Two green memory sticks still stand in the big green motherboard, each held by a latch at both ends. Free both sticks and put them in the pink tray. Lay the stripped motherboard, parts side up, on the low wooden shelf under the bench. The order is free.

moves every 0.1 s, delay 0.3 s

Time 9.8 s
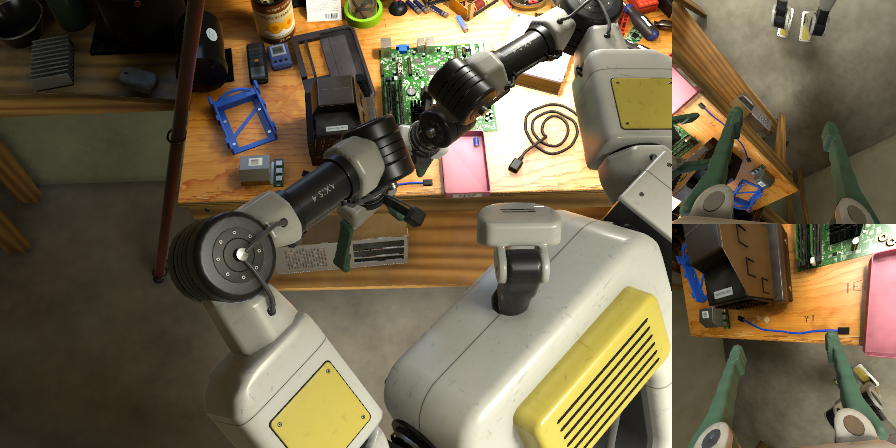C560 R506820462461589525592538511124e592746485 L495796407500600500428500430124e453697349

R503510541494502486460e489475493 L530509531504488489500
R505511543494503485460e482474491 L530510531505487488468
R503508540494503486460e473475488 L528509531505486488500
R503507534495502488460e470483488 L527509531505486488466
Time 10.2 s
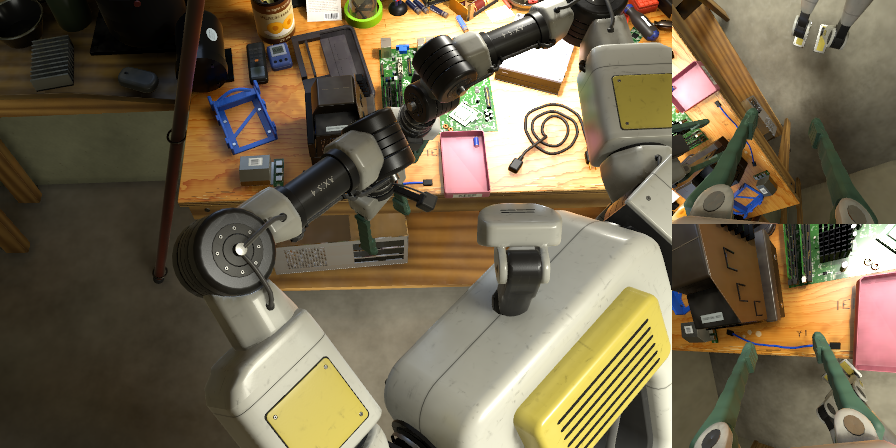C560 R507823473474595520597525507081e592738483 L504798415510599504438509422074e452703354

R502505525497501492500e478493492 L526510531505486488500
R502503516499501495500 L524510531506486488469
R502502507 L522510531506486488500
R500501501 L520510530506486488500
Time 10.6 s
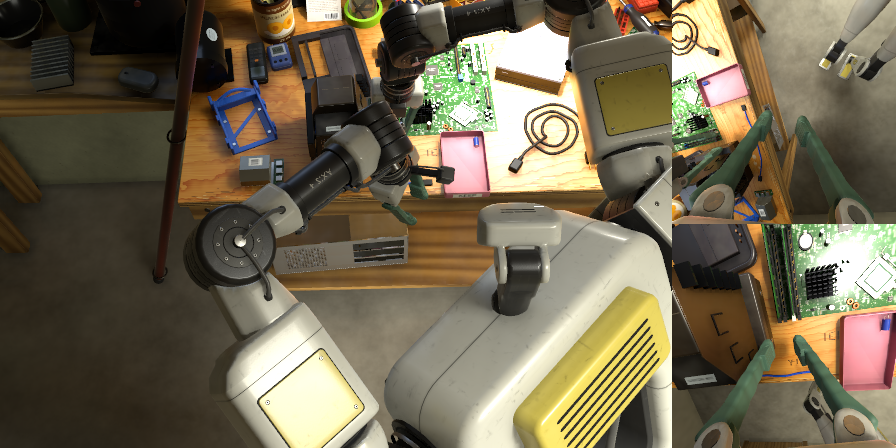C560 R509827491495599510600505502023e582729479 L518802428526596513458523412031e451714361

L519511529506486488500
L517511529505486488500
L515511529505486488500
L513512528506486488500
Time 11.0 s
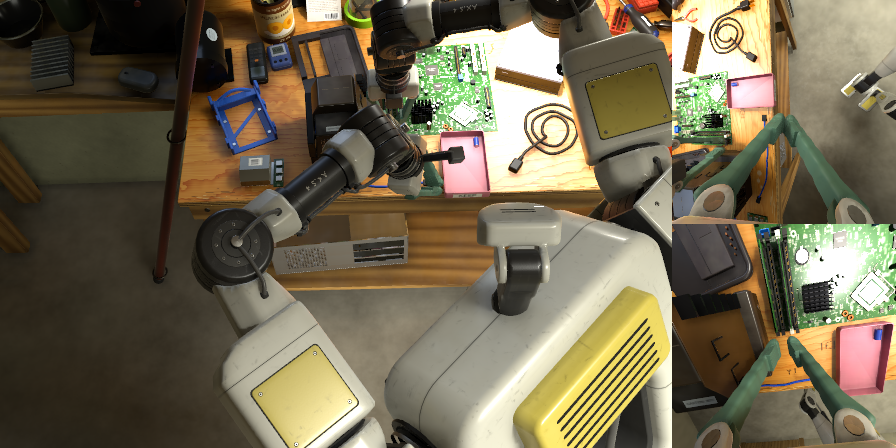C560 R510828495500600508600500501012e578728478 L528807441539589526483534408000e449727366

L511512528506486488500
L509512527505485488500
L507513526505485488500
L505513526505486489500
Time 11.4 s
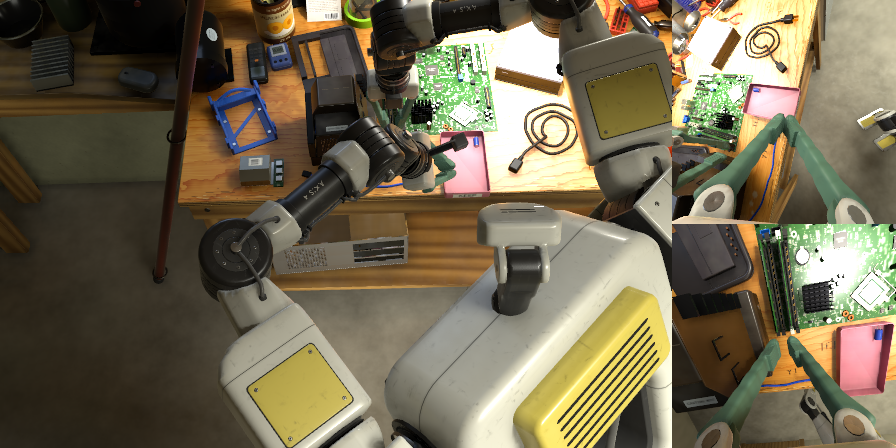C560 R510828495500600509600500501012e578728478 L536812454547579540509541409000e448741370

L503513526505486489500
L502514525506485489500
R500500500 L500514524506485489500
L498514524505485488500
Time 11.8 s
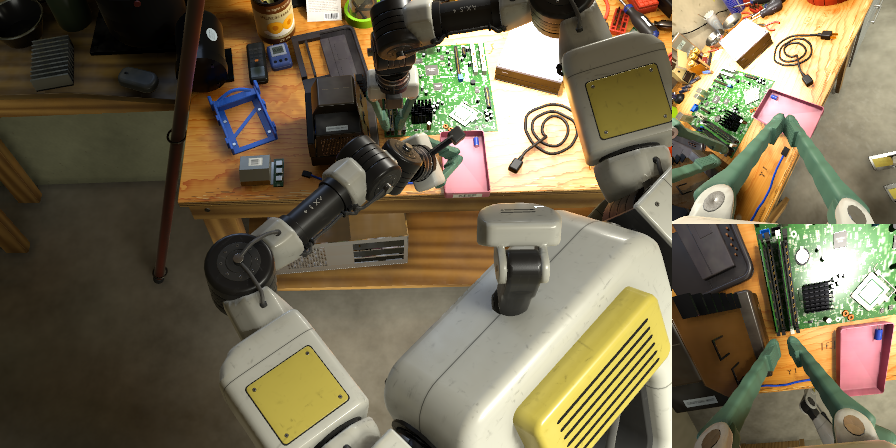C560 R510828495500600509600500501012e578728478 L540817465550567555535542416000e448755371

L496514524505486488500
L495515523505486489500
L494514520505487490500
L493512517504488492500
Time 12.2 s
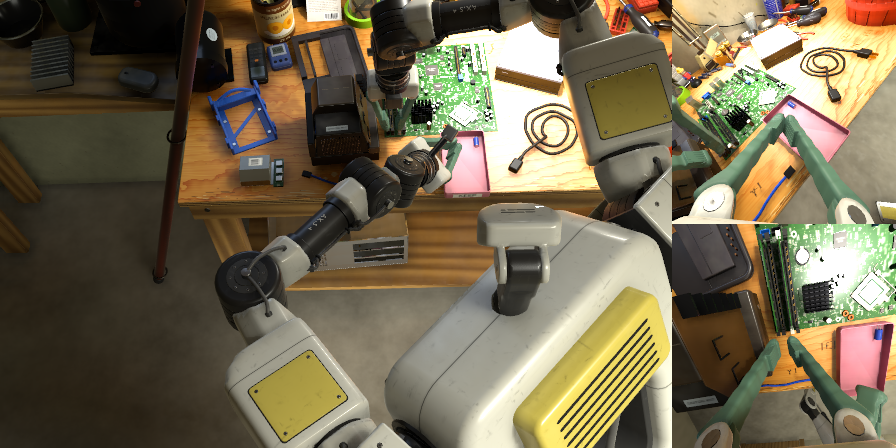C560 R510828495500600509600500501012e578728478 L540824476546555569560538430000e449771371

L494509512503491494500
L496506507502495496500
L498503503501497498500
hold
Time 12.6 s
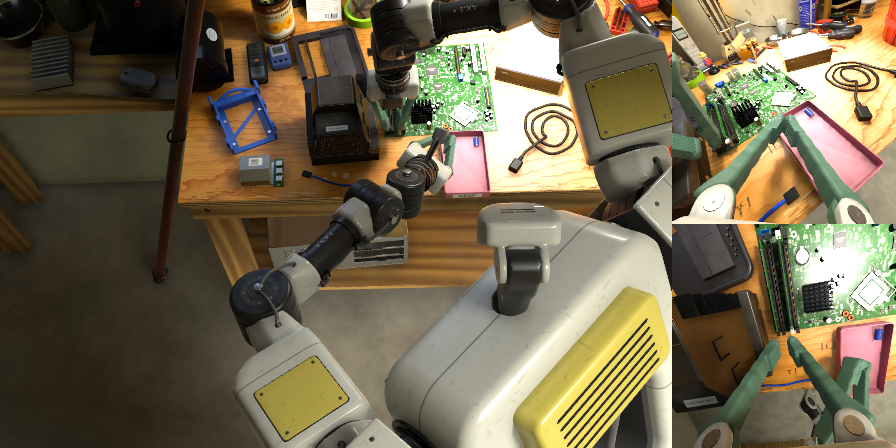C560 R510828495500600509600500501012e578728478 L538830486540544580577531445000e453784370

hold
L500500500
R500502500
R501507500
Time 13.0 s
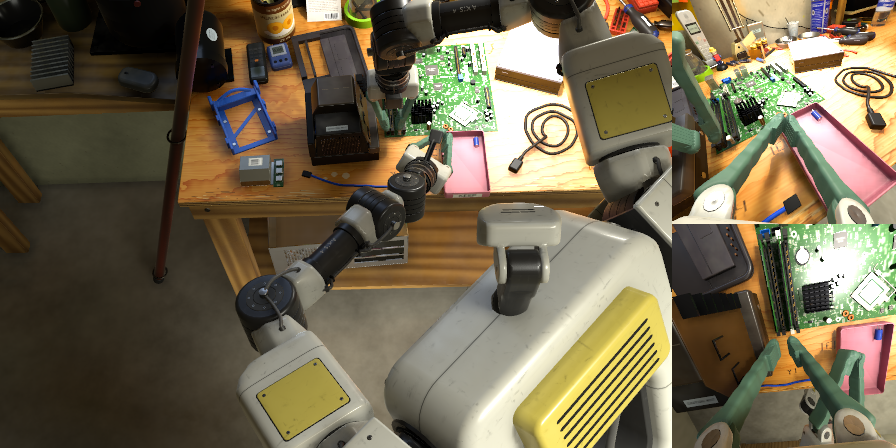C560 R510828495500600509600500501012e578728478 L537831488537542583581528449000e454787369

R501512501
R501514501
R500514500
R500511500
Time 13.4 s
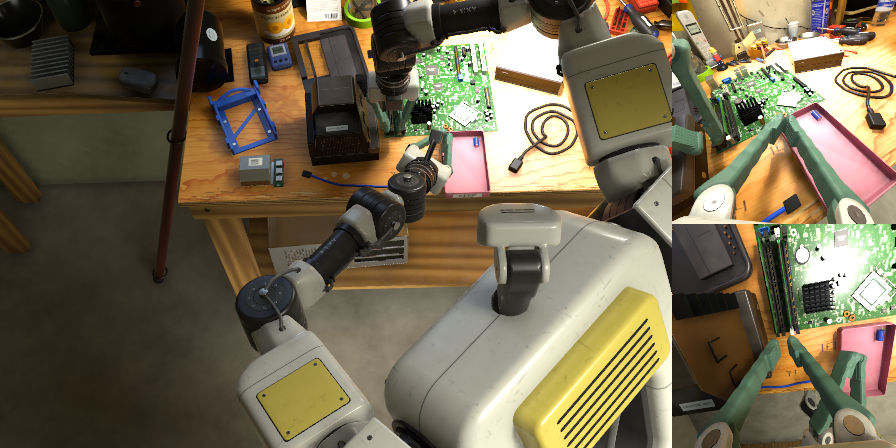C560 R510830495500600509600500501012e578729478 L537831488537542583581529450000e454787369

R500508500
R500506500
R500505499
R500506498
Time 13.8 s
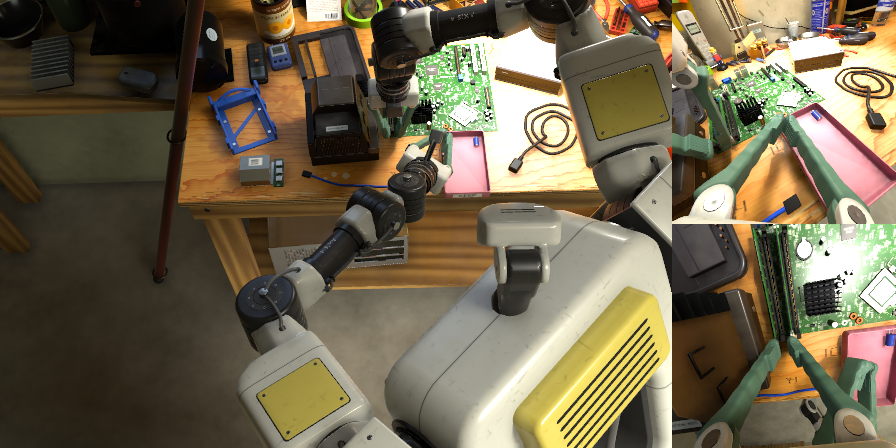C560 R510835495500600509600500501012e577733479 L537831488537542583581529450000e454787369

R500506497
R500507497
R500506497
R500506496
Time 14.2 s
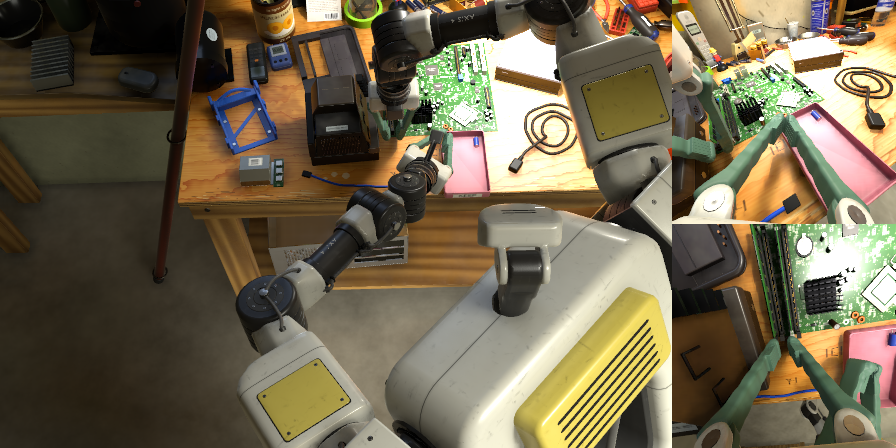C560 R510836494500600509600500501012e577733479 L537831487537542583581529450000e454787369

R500506496
hold
R500501499
R500493500
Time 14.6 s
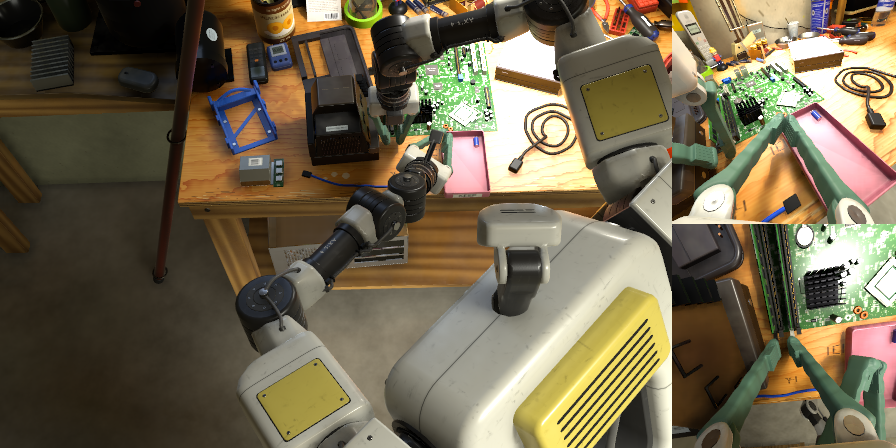C560 R510838492500600509600500501012e577734480 L537831488537542583581529449000e454787369

R500484501
R500478503
R500478509501500500500e500486496
R499485523502500500500e498489496
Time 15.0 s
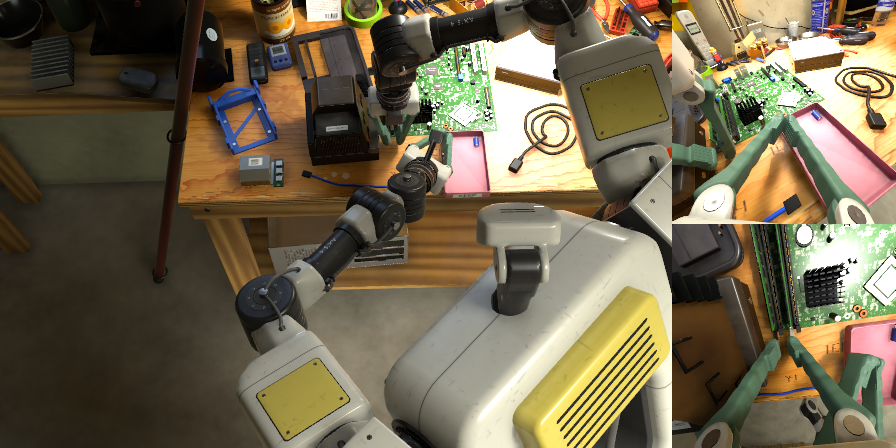C560 R510836492500600509600500501012e577734479 L537831488537542583581529449000e454787369

R497493537503500500500
R498498546504500500500
R498499551505500500500
R497499552506500500500
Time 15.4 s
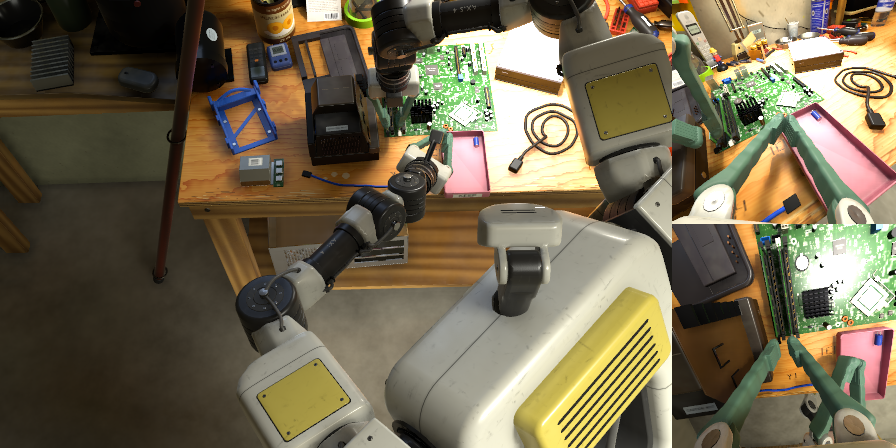C560 R510829499500599511600500501012e578729478 L537831487537542583581529450000e454787369

R498499551507500500500
R498499547506500500500
R498500540505500500500
R498501529504500500500
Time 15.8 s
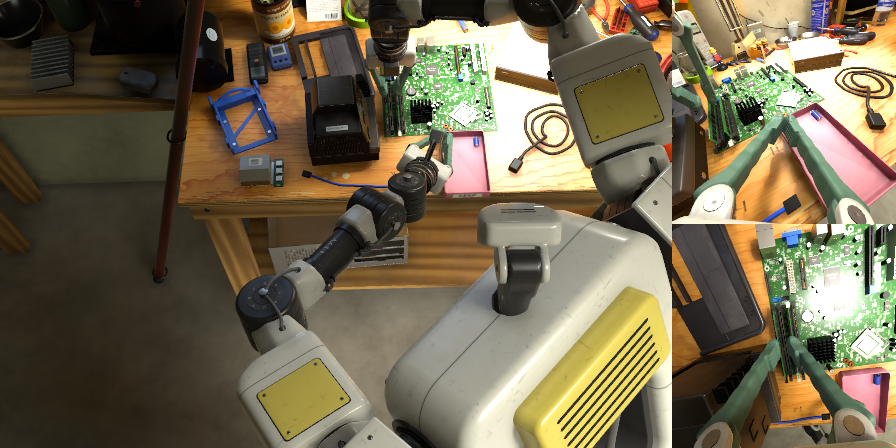C560 R510828522500598517600500501012e573731477 L537831488537542583581529450000e454787369

R498500518503500501500
R499500508
hold
R501500500
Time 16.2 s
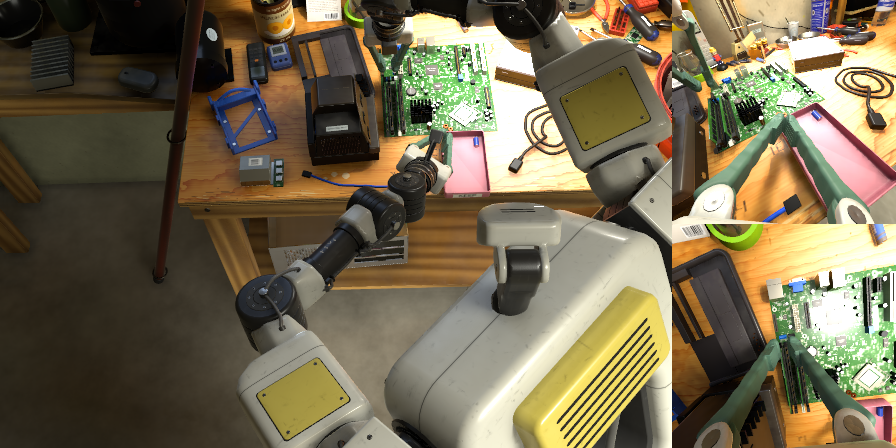C560 R510828537500597523600500501012e566735476 L537831488537542583581529449000e454787369

hold
R500501501
R500506501
R500511501
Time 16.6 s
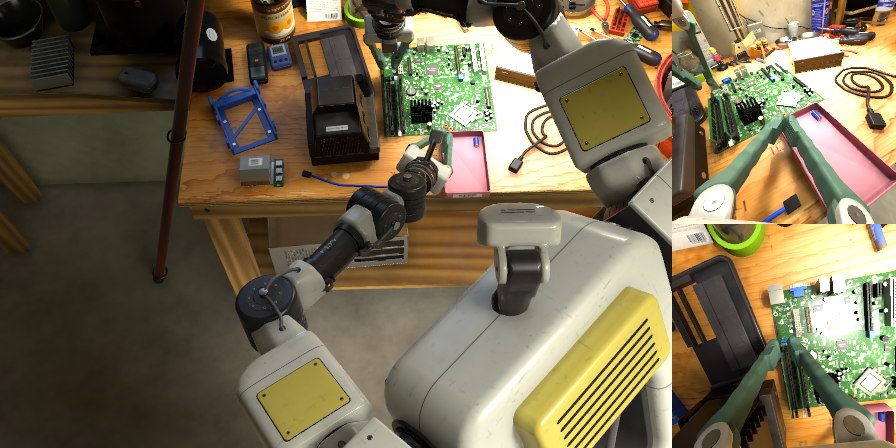C560 R510828538500597524600500501012e566735476 L537831488537542583581529449000e454787369

R500514501
R500514500
R500511500
R500508500
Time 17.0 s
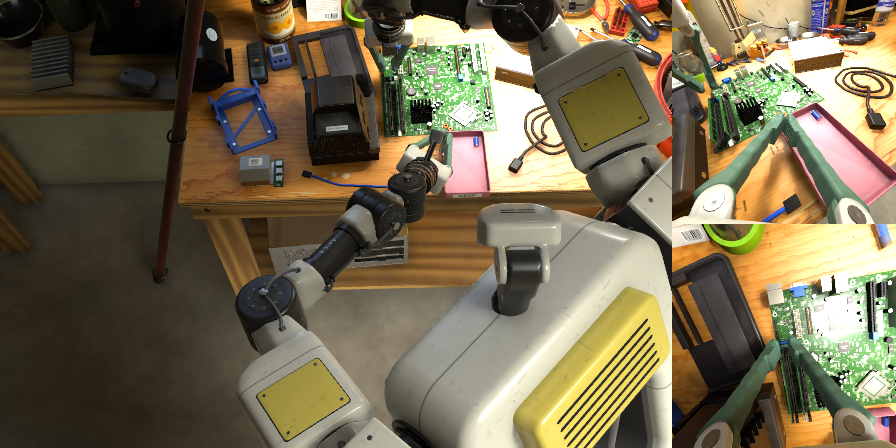C560 R510831539500597524600500501012e566737476 L537831488537542583581529449000e454787369

R500506500
R500505500
R500506501
R500507502
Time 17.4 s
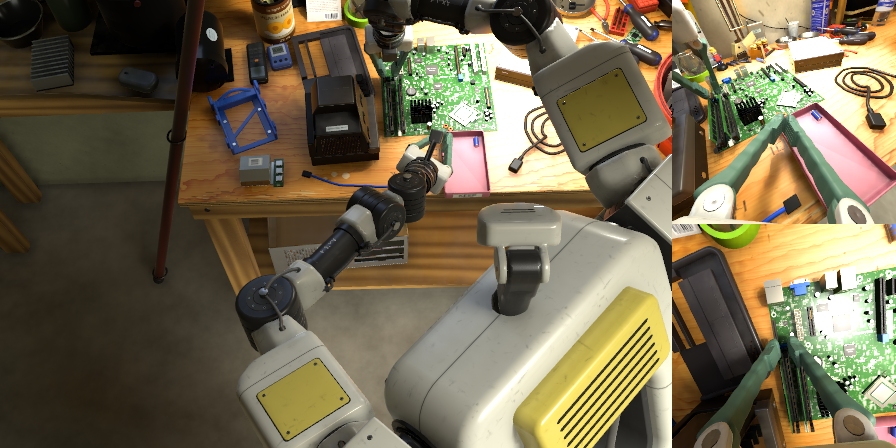C560 R510835539500597524600500501012e566739477 L537831488537542583581529450000e454787369

R500508504
R500509505 L499500503
R500508505 L495497508501498498500
R500506504 L490493513502496495500
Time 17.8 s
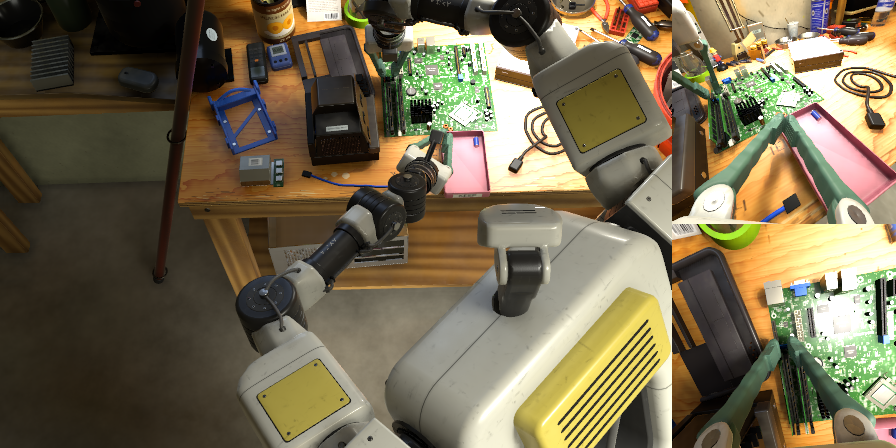C560 R510836539500597524600500501012e565740477 L537831487537542583581529450000e454787369

L484490521503493493500
R500501501 L479489527503492492500
R500493500 L480491528503492492500
R500484499 L484494524503493493500
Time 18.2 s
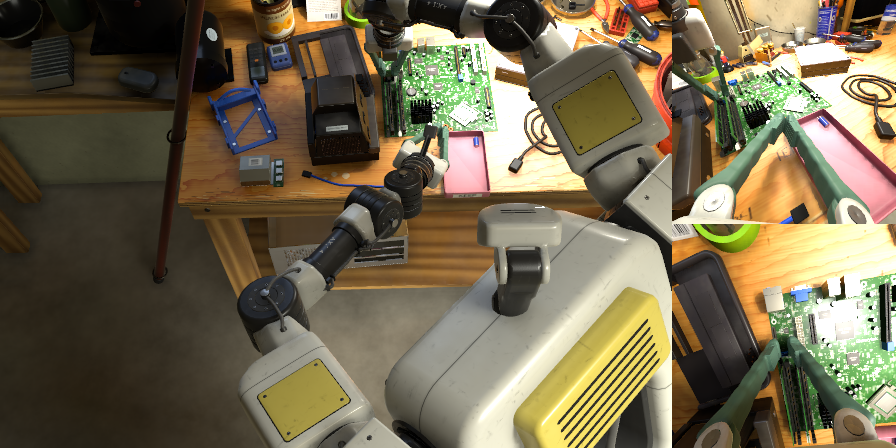C560 R510838541500597524600500501012e563742476 L534829492535538585585525454000e455788370

R499477496 L493501518502496496500
R499478489498500500500 L499507514501498498500
R498488474495500500500 L502511513e519509504
R498498462493500501500 L502512510e518513502
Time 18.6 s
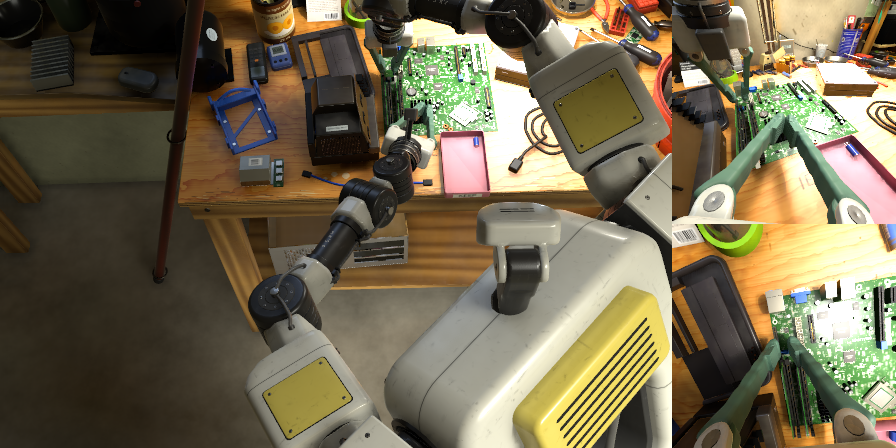C560 R510833541500597524600500501012e564740476 L527826504530532590592517464000e459790371

R498502457492500502500 L502510505
R498502459492500501500 L501509502
R498502468493500500500 L500507500
R498502480495500500500 L500510499
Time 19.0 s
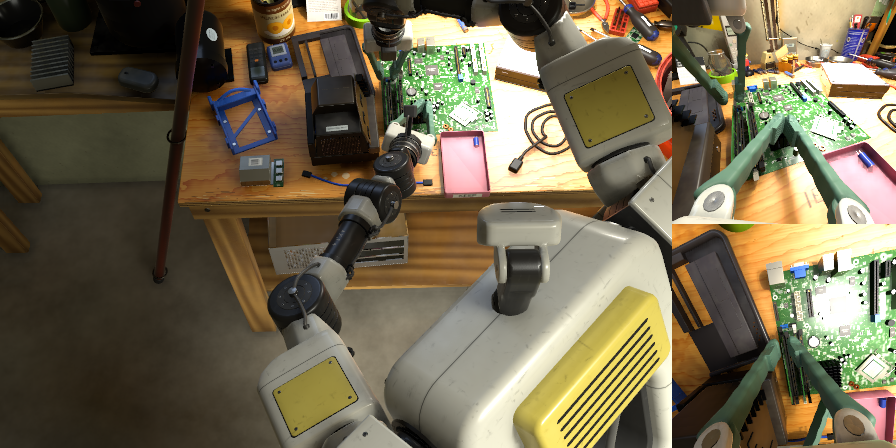C560 R508829529498599517600502501012e568735477 L528831509530531590592516464000e467794372

R499502492
hold
hold
R500501500
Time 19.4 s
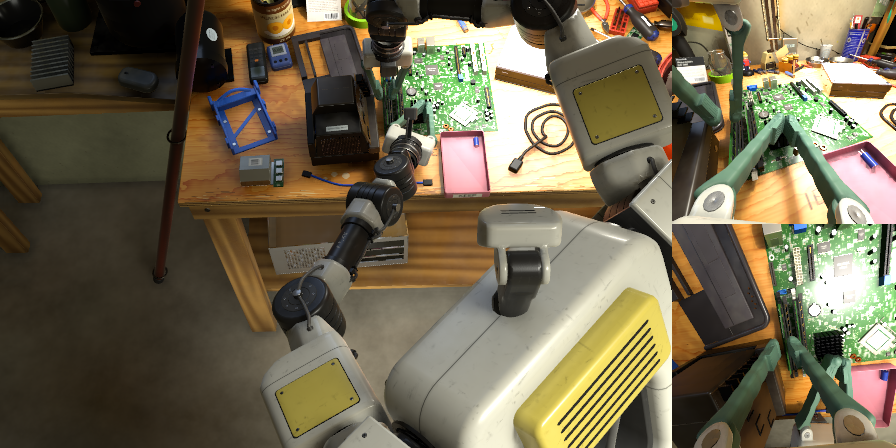C560 R507829516497599510600503501012e572734478 L528831509529530591592516465000e469795372

hold
R500501501
R500507502
R500514501
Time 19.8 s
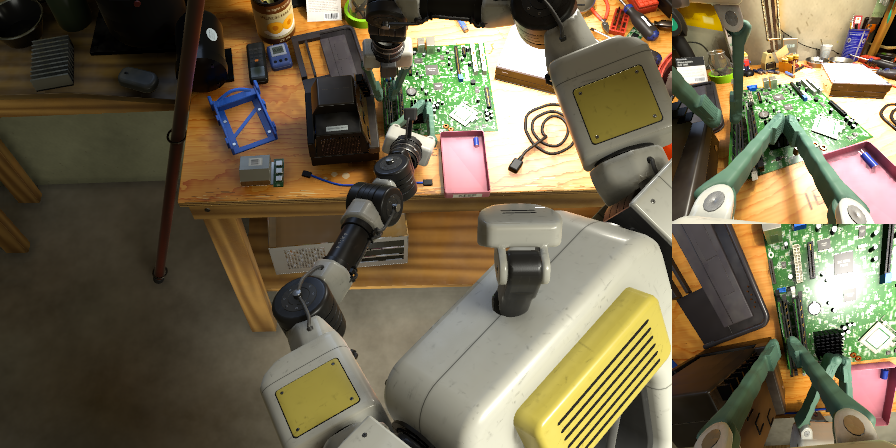C560 R507829516497600509600503501012e572734478 L528831509529530591592516465000e469795372

R500516501
R500514501
R500513501
R500512501
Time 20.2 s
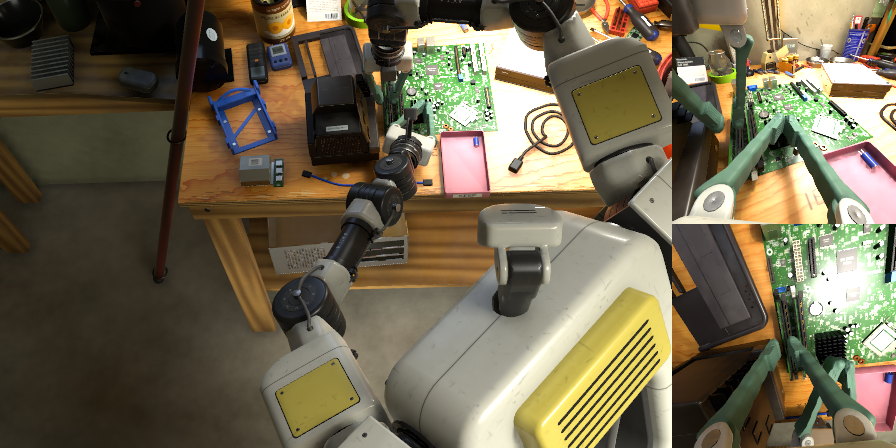C560 R507833516497600509600503501012e572736478 L528831509529530591592516465000e469795372

R499508501
hold
hold
R500501501500500500488
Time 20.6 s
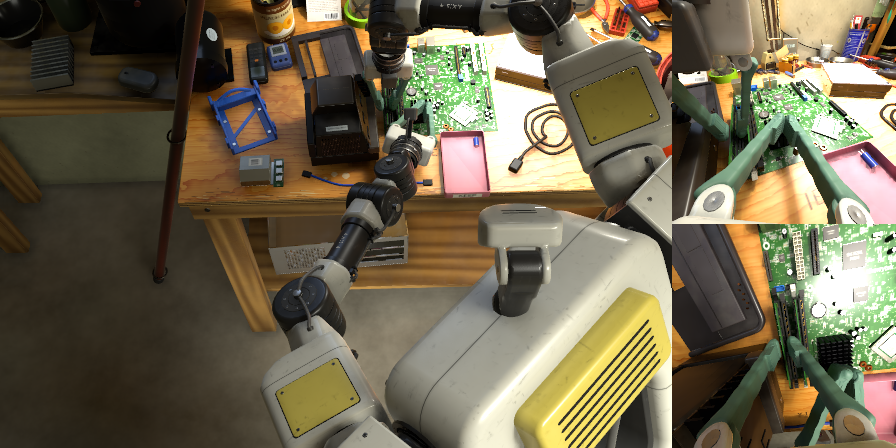C560 R508838516497600509600503501012e572739479 L528831509529530591592516465000e469795372

hold
hold
hold
hold
hold
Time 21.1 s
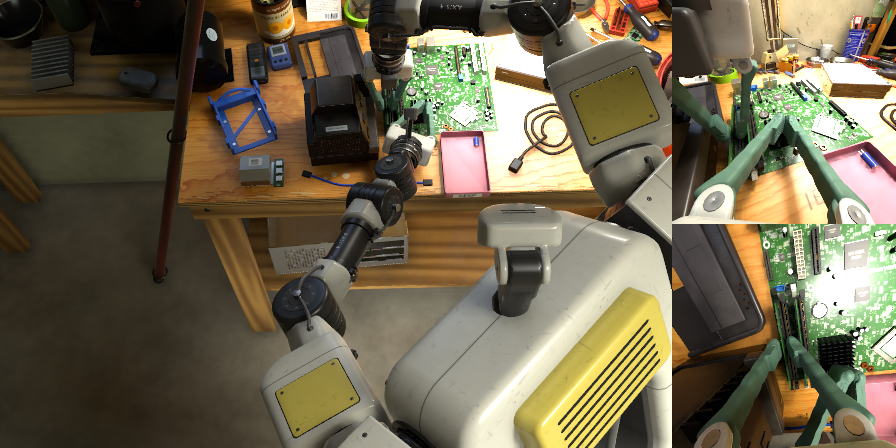C560 R507838516497600509600503501005e572739479 L528831509529530591592516465000e469795372

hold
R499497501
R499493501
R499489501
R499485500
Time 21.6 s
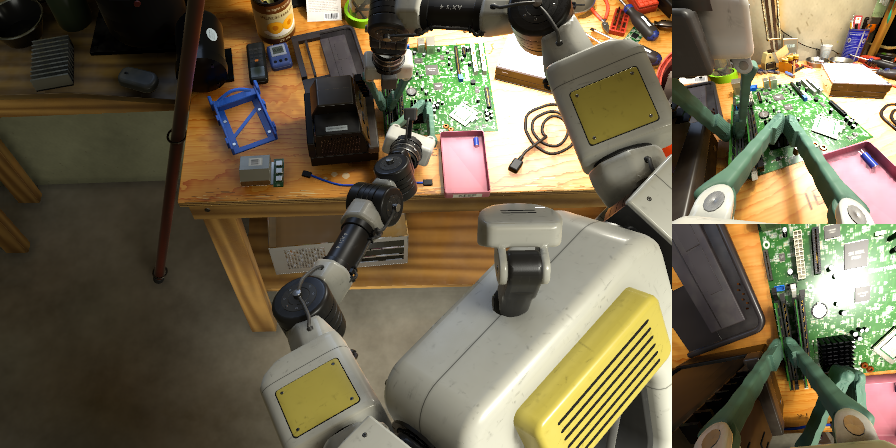C560 R507838516497600509600503501002e572739479 L528831509529530591592516465000e469795372

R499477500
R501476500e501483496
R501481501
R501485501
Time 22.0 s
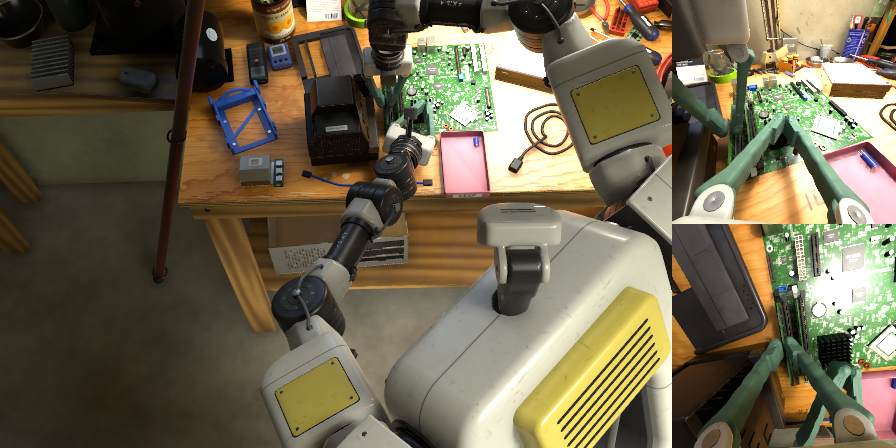C560 R507834516497600509600503501004e572738479 L528831509529530591592516465000e468795372

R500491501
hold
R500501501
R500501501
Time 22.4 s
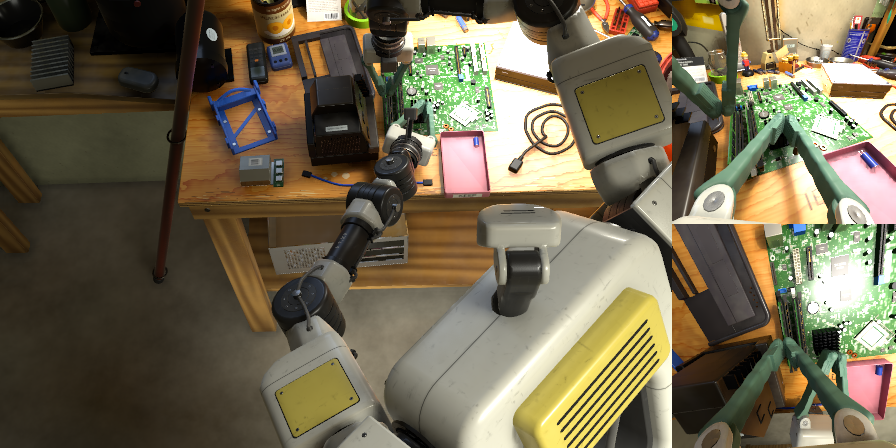C560 R507825516497600509600503501000e573731477 L528831509529530591592516465000e469796372

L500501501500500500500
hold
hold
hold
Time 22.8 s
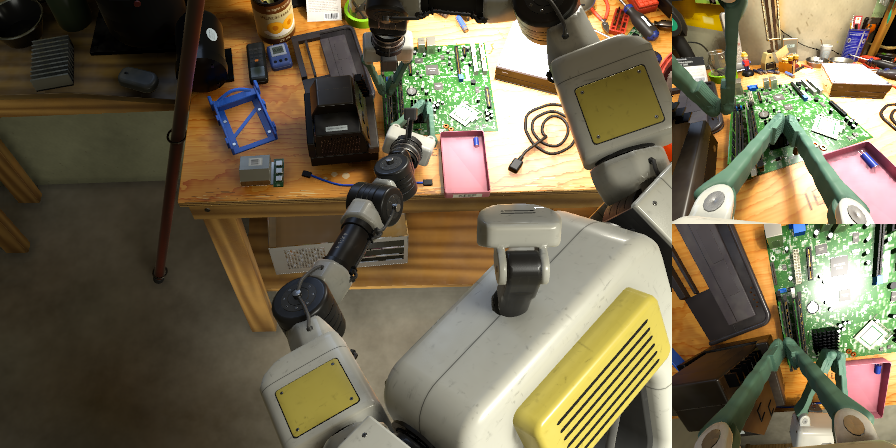C560 R507825516497600509600503501000e573731477 L528831509529530591592516465000e469796372

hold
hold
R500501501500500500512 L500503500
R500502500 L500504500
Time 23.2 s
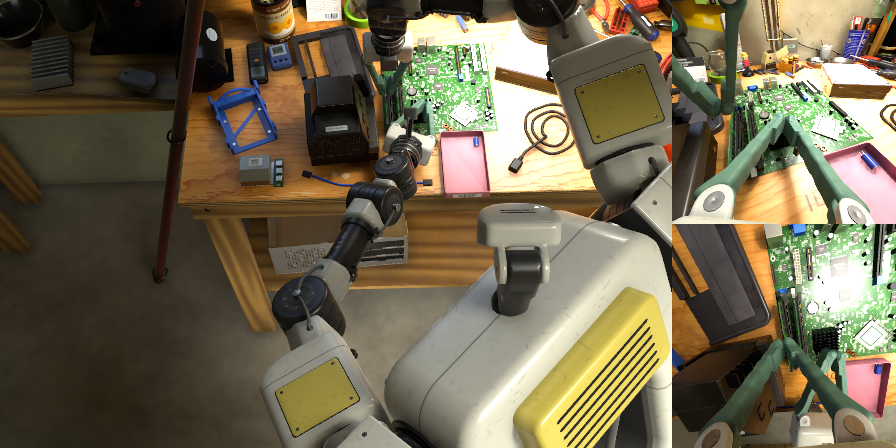C560 R507825516497600509600503501000e573731477 L528831509529529591592516465000e469796372

R500508500 L500505500
R500515501 L500506500
R500520501
R500521501
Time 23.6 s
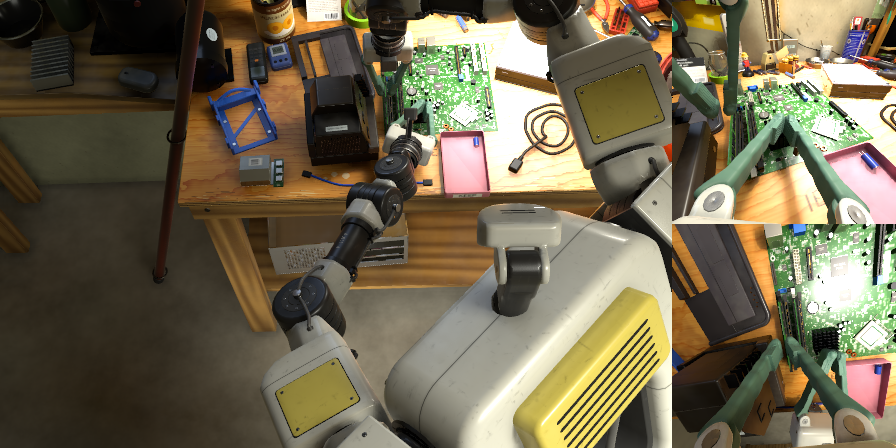C560 R507825516497600509600503501011e573731477 L528831509529529591592516465000e469796372

R500518501
R500515501500500501500
R500512501
R501511501
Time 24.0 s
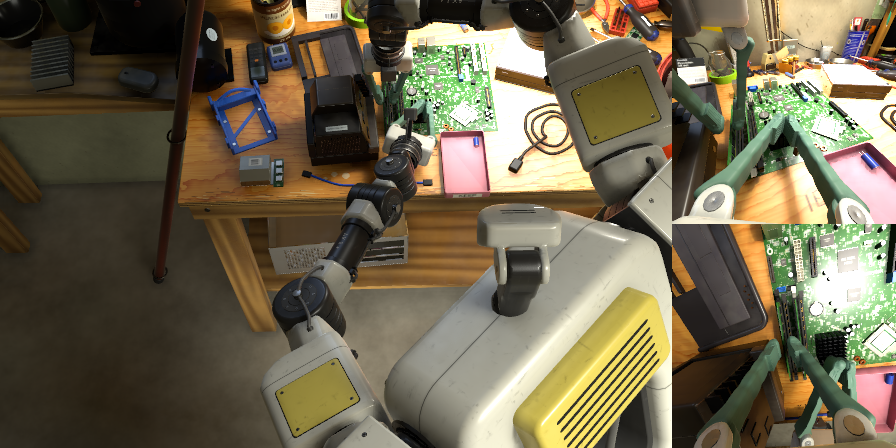C560 R507834516497600509600503501012e572736478 L528831509529529591592516465000e469796372

R500507501
hold
hold
hold
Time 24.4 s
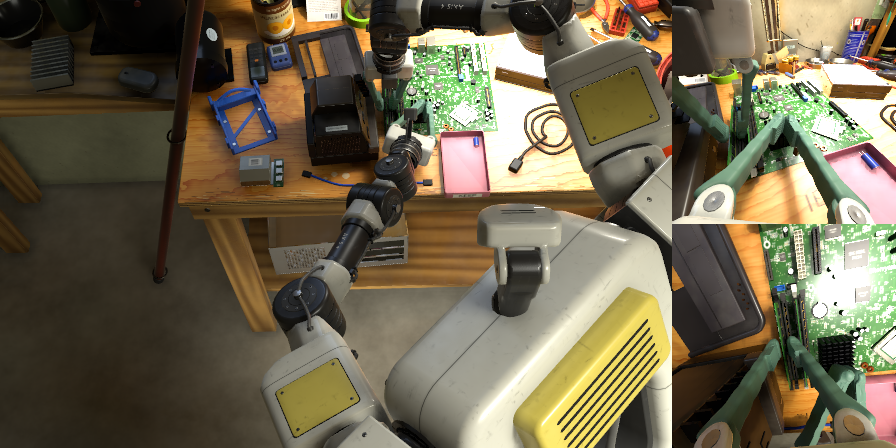C560 R508839516496600509600504501012e573739479 L528831509529529591592516465000e469796372

hold
hold
R499501501
hold
R500501501
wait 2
L500508500
L500510500
L500511500
R500501501500500500488 L500513500
hold
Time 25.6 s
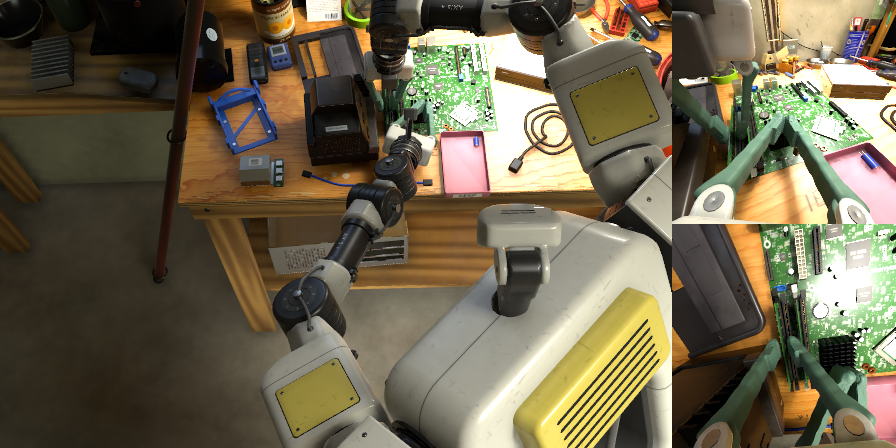C560 R507839517496600509600504501012e573739479 L528831509529529591593516465000e469796372

hold
hold
hold
hold
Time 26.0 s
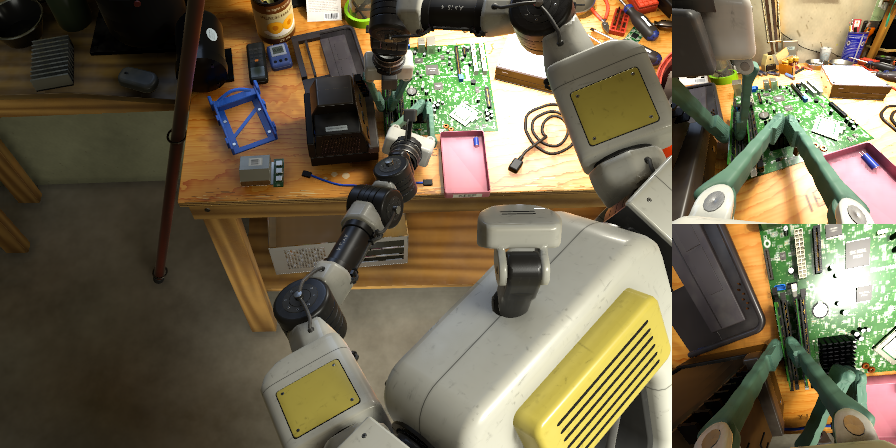C560 R507839516496599509600504501003e573739479 L528831509529528591593515465000e469796372

hold
R499499502
R499497502
R499494502
R499492502
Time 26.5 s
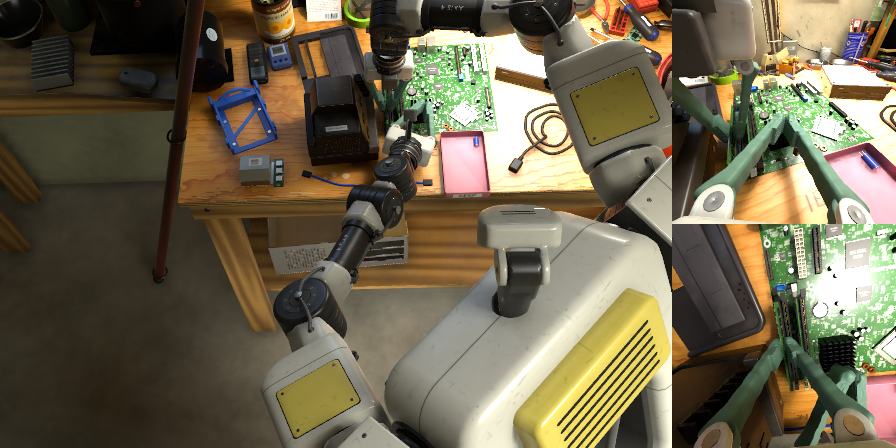C560 R507839516496599509600504501002e573739479 L528831509529528591593515466000e469796372

R499490502 L500513500
R499488501
hold
hold
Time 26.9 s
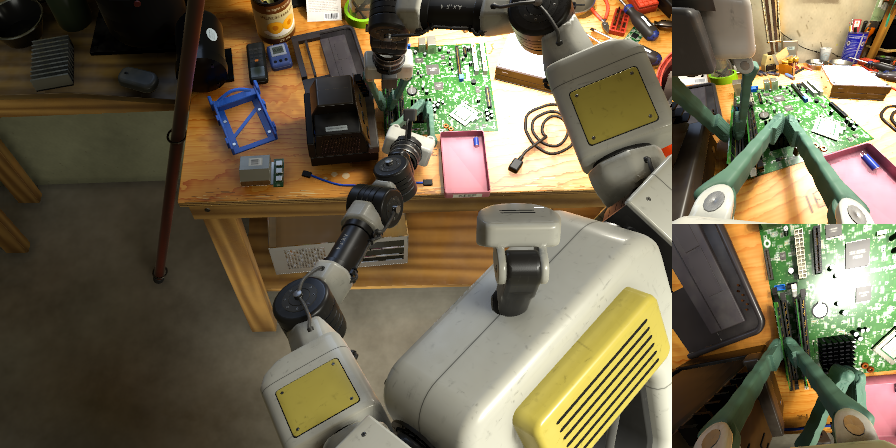C560 R508838517497600509600503500002e572739479 L528831510530528591593515465000e469796372

hold
R501504501499500499500
hold
hold
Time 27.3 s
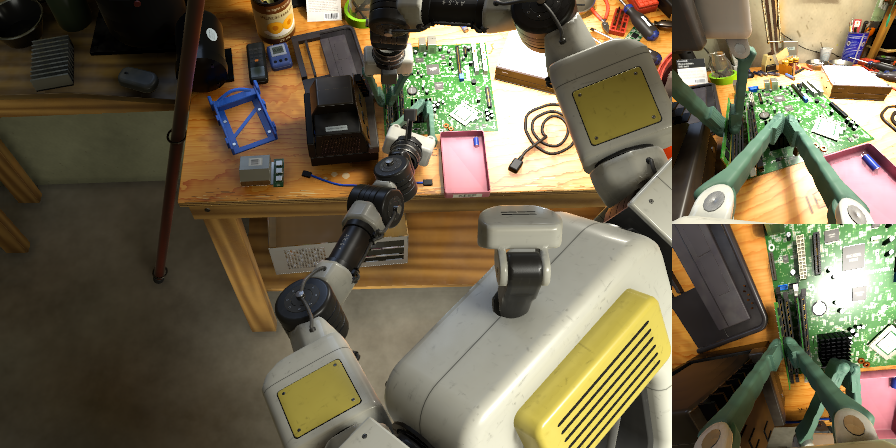C560 R507835517496599509600504501002e573737479 L528831510529527592593516466000e470796372

hold
hold
R500502502
R500503502
hold
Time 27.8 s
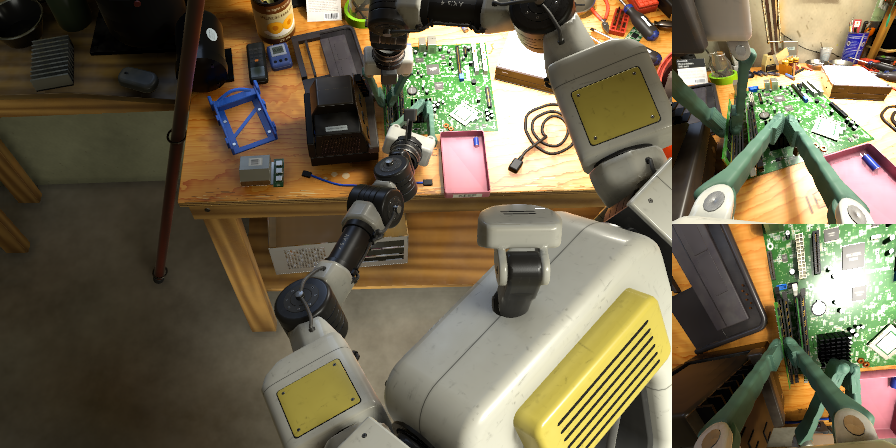C560 R507835516496600509600504501002e572737479 L528831510529527592593515466000e469796372

hold
hold
R500493502
R500484502
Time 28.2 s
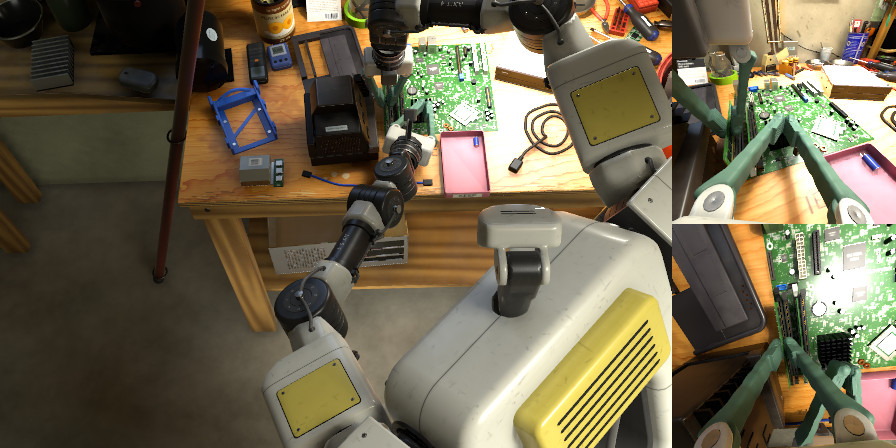C560 R507836517496600509600503501002e572738479 L528831510529527592593515466000e469796372

R500475501
R501470502500501500500
R503470501500501501500
R507473500499501502500e515481499
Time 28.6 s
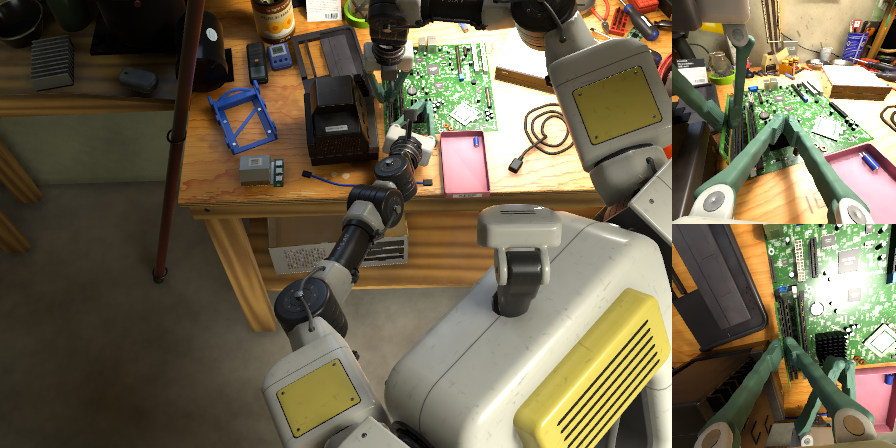C560 R507831517496600509600504501002e573736479 L528831510529527592593515466000e469796372

R517482496499500506500
R526490492499500510500
R533496489499500513500e576502512
R534498488499500514500
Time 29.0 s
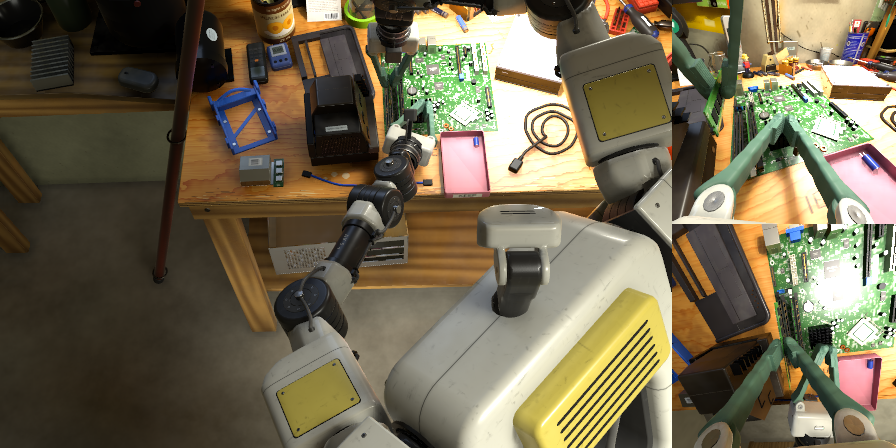C560 R510818516493599509600507500002e577728478 L528831510530527592593515466000e469796372

R533499485498500514500
R532503481498500513500
R532507476499500513500
R529511470499500513500
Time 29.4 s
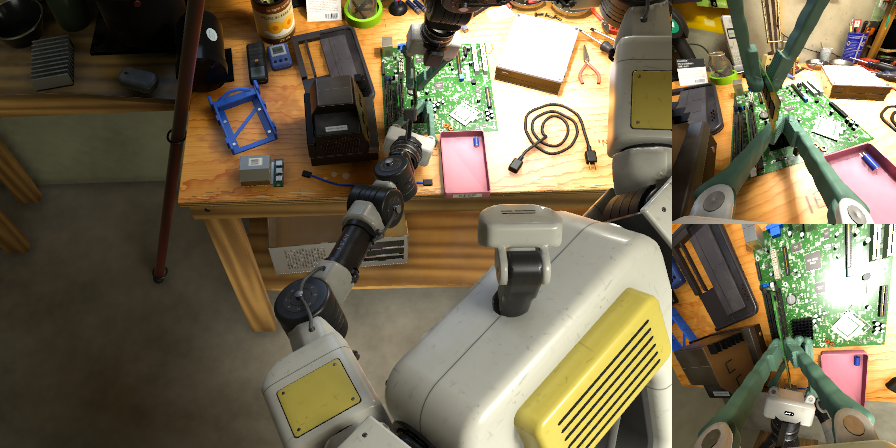C560 R524815510475596510597526500002e608729481 L528831510529528591593515466000e469796372

R526515465498500513500
R522519462498500512500
R519521461499500511500
R516522463499500510500
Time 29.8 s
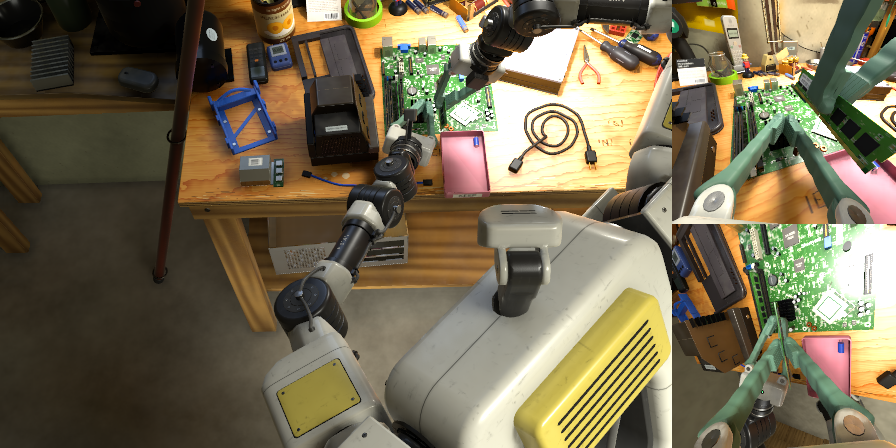C560 R537819497456589510590544499002e639741477 L528831510529528591593515466000e469796372

R513520468499499509500
R505519479499499506500
R497520490499500503500
R491521497
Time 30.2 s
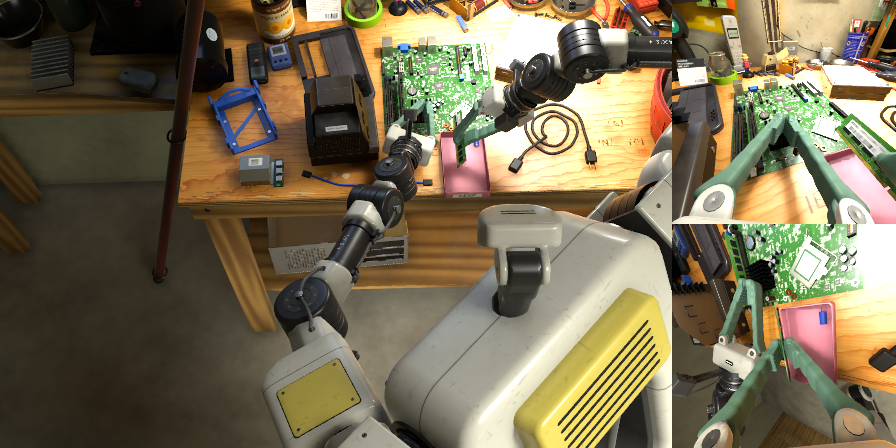C560 R544827480442581511581558499002e660755466 L528831509529528591593515466000e469796372

R489520500
R493516502
R498512502
R500507502
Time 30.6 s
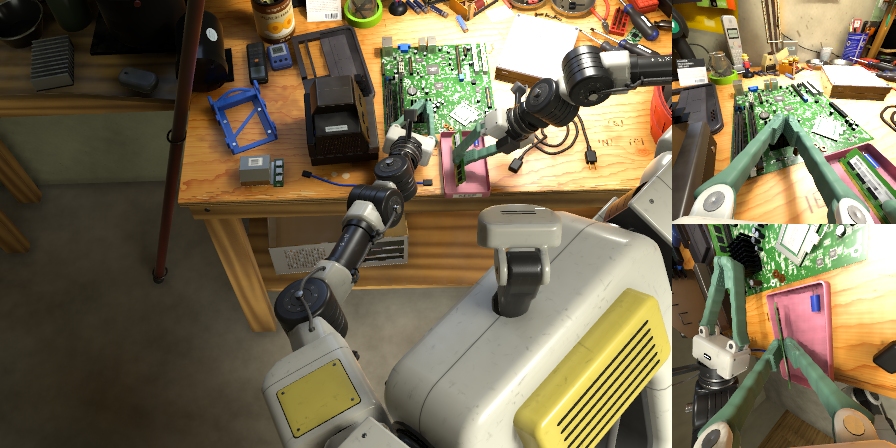C560 R542836475439579510579561499002e664758463 L528831509529528592593515466000e469796372

R500503501500500500510
R500502501500500500507
hold
hold
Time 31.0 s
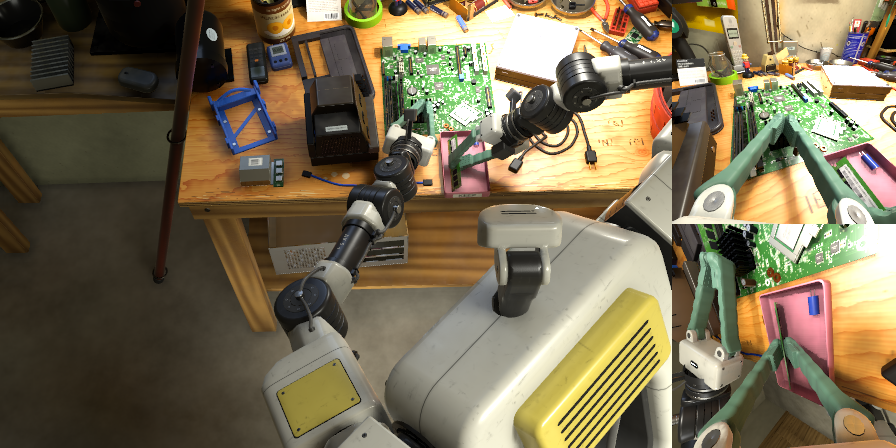C560 R541840475439578510579562499002e661758465 L528831509529528592593515466000e469796372

hold
hold
R502503501
R505499501
R507494501
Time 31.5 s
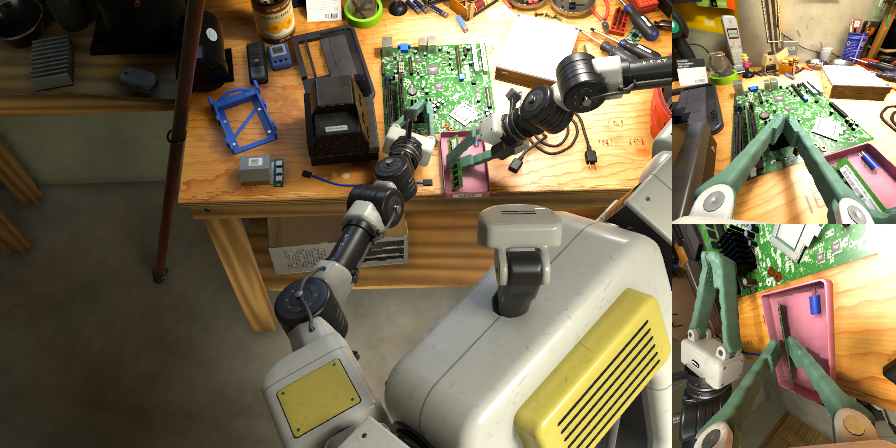C560 R541839475438578510578562499012e661758465 L528831509529528592593515466000e470796372

R507487501
R507483501
R506476502500500499500
R504472506500500498500
